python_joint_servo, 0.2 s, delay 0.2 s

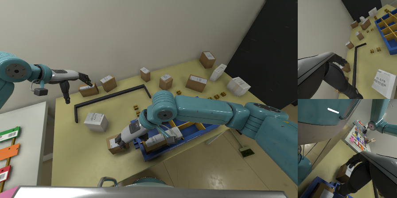R joints 60 19 -81 115 68 -64 -19, 283 60 135, 3 1 -100, -28 96 0, 71, tips 15 4 125, 21 90 126, 4 90 125. L joints 28 55 -14 114 65 -77 0, 468 310 216, 0 0 -100, -86 50 0, 96, tips 15 12 123, 21 -106 124, 4 -106 125. Torso joints 362. Base. Head 1 52. Camera 125 1 611, 62 1 -79, 2 -100 0
right.servo_j([1.050, 0.339, -1.410, 2.002, 1.185, -1.121, -0.324])
right.gripper.move(0.071)
right.move_thumb(0.015, 0.004, 0.125)
right.move_index(0.021, 0.090, 0.126)
right.move_middle(0.004, 0.090, 0.125)
left.servo_j([0.496, 0.961, -0.238, 1.992, 1.127, -1.340, -0.003])
left.gripper.move(0.096)
left.move_thumb(0.015, 0.012, 0.123)
left.move_index(0.021, -0.106, 0.124)
left.move_middle(0.004, -0.106, 0.125)
torso.move(0.362)
base.move(0.000, 0.000, 0.000)
head.move(0.017, 0.906)

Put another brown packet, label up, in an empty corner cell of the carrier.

right.servo_j([0.956, 0.277, -1.370, 2.020, 0.879, -1.180, 0.204])
head.move(0.015, 0.907)
